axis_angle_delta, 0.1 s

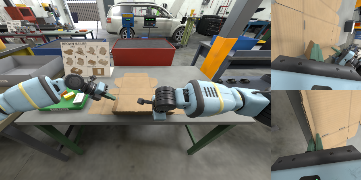R 507 -105 38, 35 0 -94, 94 -1 35, 3. L 578 128 85, 19 -67 -72, -16 -74 65, 0. Base. Head 0 41. Camera 215 0 467, 75 0 -66, 0 -100 0

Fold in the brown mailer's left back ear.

right position: -0.6 -0.1 0.2; rotation: 0.98 0.19 0.00 2.5; gripper: 0.0
left position: 3.8 3.9 0.8; rotation: 0.70 -0.54 0.46 0.1
base: 0.0 0.0 0.0
